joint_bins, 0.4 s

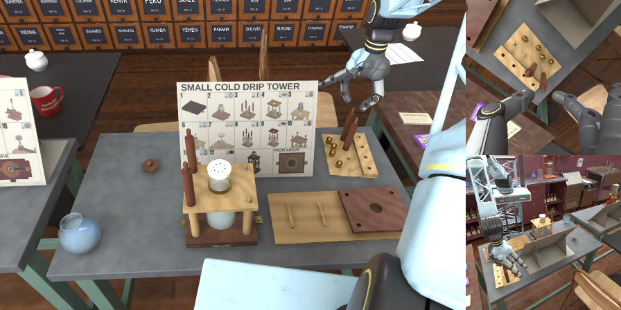R joints 22 53 20 80 -20 51 -44, 841 -125 177, 0 0 -100, 66 75 0, 33, tips 0 -29 176, 30 123 158, 0 27 178, -30 125 157. Torso joints 542. Camera -33 167 765, 70 9 -71, 13 -99 1

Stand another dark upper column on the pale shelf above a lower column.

127 140 127 125 123 120 130 56 128 128 128 128 128 128 128 128 128 128 128 128 129
